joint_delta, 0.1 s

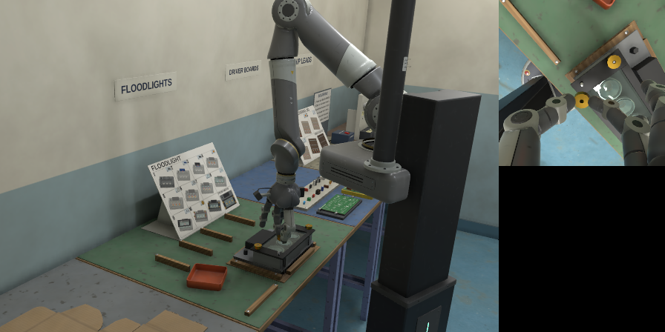R joints -30 44 7 145 31 -12 28, 281 170 153, 0 1 -100, 95 -30 0, 18, tips 0 -22 176, 30 94 176, 0 19 178, -30 98 175. Torso joints 988. Base. Camera -790 1114 830, 76 -57 -31, -59 -81 4

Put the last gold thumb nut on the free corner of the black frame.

R502500501499499502500485t500512496i500500500m500482494r500500500 B500500500
